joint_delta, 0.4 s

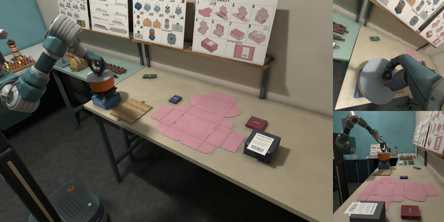R joints 138 22 -130 114 88 -68 110, 522 -55 228, 0 1 -100, 90 -44 0, 23, tips 13 27 125, 25 63 125, 8 67 125, -10 43 56, -22 42 51. Torso joints 655. Base. Camera -202 -1177 834, 60 53 -60, 60 -79 -9

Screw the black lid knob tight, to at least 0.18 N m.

R473473529463535405598485t509536485i497486495m497479490r500500500l500500500 B500500500
